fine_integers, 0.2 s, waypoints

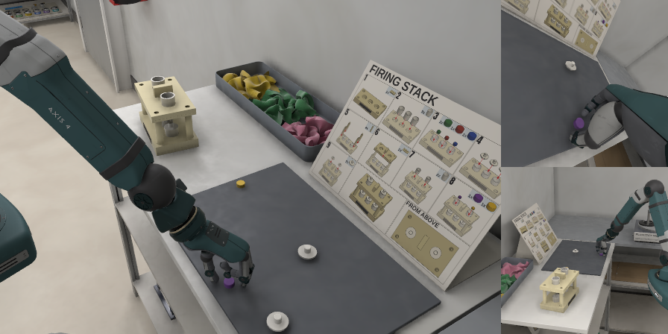R 318 -445 23, 1 -1 -100, 47 -88 1, 22, tips 15 21 124, 15 72 126, 6 43 74. Base. Camera -92 -845 688, 62 52 -59, 65 -76 0
31788,-44476,2307,30391,7646,67,2229,1542,2054,12444,1546,7227,12587,636,4340,7402,0,0,0

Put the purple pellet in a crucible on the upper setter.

31780,-44470,2195,30391,7643,57,1588,1543,2454,12444,1546,6527,12587,633,4361,7366,22,-2,-2
